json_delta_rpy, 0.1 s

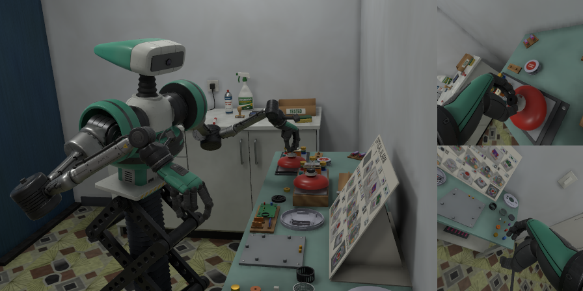R 430 -362 192, 0 0 -100, 100 9 0, 49, tips 15 14 124, 24 79 125, 6 79 125, -10 40 66, -21 39 60. L 355 541 91, -3 6 -100, -24 -97 -5, 22, tips 15 -30 124, 24 -66 125, 7 -67 125, -10 -43 55, -22 -42 51. Base. Camera 995 -1192 648, -48 83 -28, 88 48 -7

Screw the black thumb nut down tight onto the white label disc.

{"right": {"grip": 0.52}, "left": {"position": {"x": -0.1, "y": 0.0, "z": 0.6}, "grip": 0.07}}
